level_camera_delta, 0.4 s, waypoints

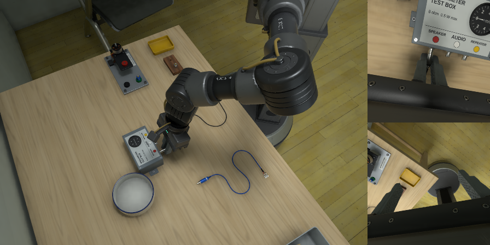R -147 622 987, 0 100 0, 20 0 98, 110. L -51 840 393, -24 96 -14, -49 0 87, 10. Camera 871, 0 87 50, 100 0 0

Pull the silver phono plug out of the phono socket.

R503499502500500500500 L539493519502502498490
